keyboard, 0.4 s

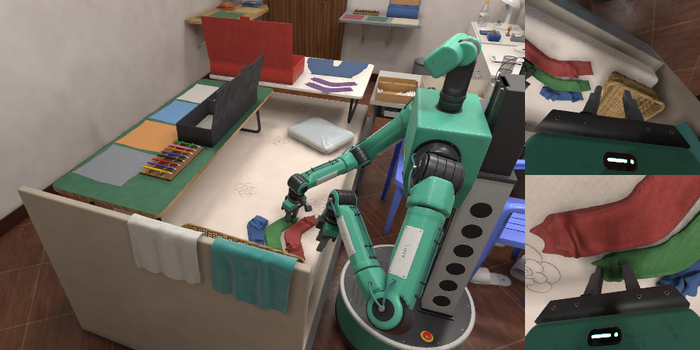R 131 1133 1286, -10 99 9, -74 -1 -68, 35. L 205 957 951, -26 96 4, -10 1 -100, 40. Base. Camera 1150, 0 57 82, 100 0 0

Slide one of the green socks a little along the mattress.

R> a3 r1 s2 x6
